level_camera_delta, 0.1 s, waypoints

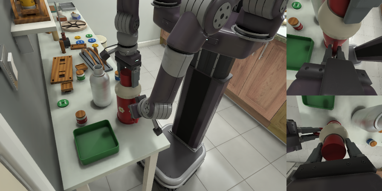R -41 436 582, 0 100 0, -69 0 72, 72. L -9 529 510, -31 69 65, 90 0 43, 18. Base. Camera 1454, 3 67 74, 100 -4 0

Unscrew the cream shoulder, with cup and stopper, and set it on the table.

R500499500500543500500 L500500500500500500482 B500500500
